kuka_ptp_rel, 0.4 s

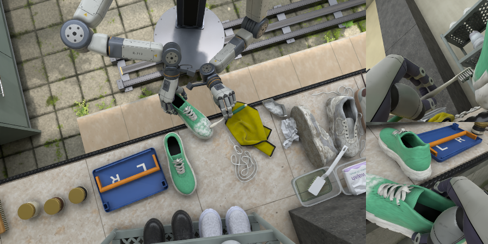R joints 81 31 -98 118 31 -84 138, 545 -29 41, 28 42 -86, 83 -55 0, 57, tips 15 12 124, 21 85 126, 4 85 125, -12 83 122, -27 83 109. L joints 10 14 -40 97 -100 -67 99, 585 163 54, 91 39 -17, -13 -12 -98, 5, tips 14 -34 124, 24 -55 125, 6 -54 124, -10 -43 56, -22 -41 51. Torso joints 515. Base. Camera 752 -11 1066, -13 0 -99, -5 100 0

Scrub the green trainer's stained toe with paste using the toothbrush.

R: GRIP(42.4)
L: PTP_REL {A1 1.74, A2 -1.47, A3 1.06, A4 1.36, A5 6.31, A6 -0.60, A7 -1.17}
L: GRIP(0.0)
L: SET_thumb({thumb_x 1.3, thumb_y 6.0, thumb_z 2.0})
L: SET_index({index_x 0.7, index_y -3.0, index_z 1.6})
L: SET_middle({middle_x -0.5, middle_y -1.0, middle_z 1.0})
L: SET_little({little_x -0.3, little_y -1.0, little_z -0.1})
